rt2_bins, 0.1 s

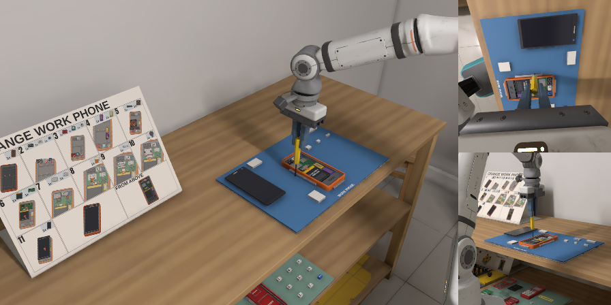R 604 3 125, 0 2 -100, 95 -30 0, 13. Camera 306 948 775, 39 -72 -58, -88 -47 0

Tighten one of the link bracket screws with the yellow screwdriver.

0 128 128 130 128 128 128 240
